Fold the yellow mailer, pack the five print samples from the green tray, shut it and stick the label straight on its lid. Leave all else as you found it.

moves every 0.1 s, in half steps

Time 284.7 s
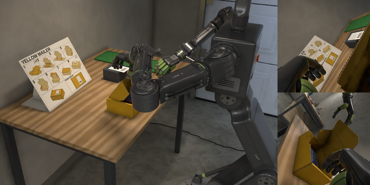C529 R534686639444583492445456429050t515514624i521579625m504579625r487580621l473582609e628612681 L482652574475595520551530420062t515492624i521415625m504415625r487414622l473412609e503624469

R500524508484484495500e458498504 L501488556493474478500
R500526506482486495500e464510498 L507488558493476480500
R502526502482488493500e470518498 L519492567493478482500
R502524500482490493500e470524498 L530496576495482486500
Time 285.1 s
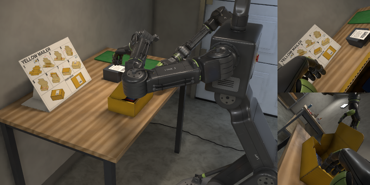C529 R533692640449582475451449430050t515514624i521579625m504579625r487580621l473582609e620613682 L483650587488599511569516430063t514493624i521415625m504415625r487414622l473412609e496622490

R502528500480492491500e470524498 L540500580496490494500
R502528498481494489500e470528496 L546504581498496498500t502498501
R502528496483494489500e474532495 L548504579500496500500
R500522498484494491500e474526495 L544504572
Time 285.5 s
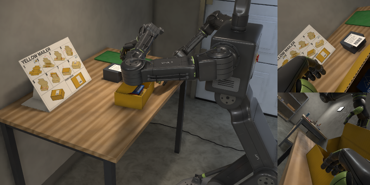C529 R534698639457581461450442435050t515514624i521579625m504579625r487580621l473582609e615619681 L493650605491599508574512434063t513493624i521415625m504415625r487414622l473412609e495621512

R502522498486496491500e478524495 L535508556500498500500t503497500
R502512498490498493500e486520495 L522502535t504496500
Re492510498 L511498515
Lt502497500
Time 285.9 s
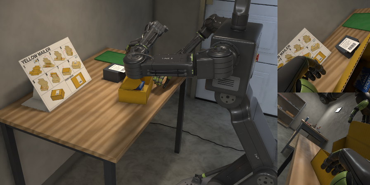C529 R534702639462580453449440439050t515514624i521579625m504579625r487580621l473582609e612623680 L498652615491599508574512434061t516491624i521415625m504415625r487414622l473412609e497621523

hold
hold
Lt501500500
L500498498
